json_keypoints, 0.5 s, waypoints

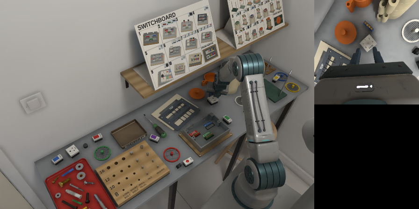R 528 -404 86, 26 -27 -93, -81 -58 -6, 37. Base. Camera 13 599 1182, 47 -49 -74, -72 -70 0
{"arm": {"points": [497.0, -371.7, 197.6, 551.2, -387.0, 87.9, 505.2, -420.2, 84.5]}, "base": [0.0, 0.0, 0.000]}

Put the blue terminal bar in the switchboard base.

{"arm": {"points": [527.5, -430.8, 146.1, 596.8, -462.4, 49.1, 555.2, -501.1, 48.6]}, "base": [-0.1, 0.0, 0.000]}
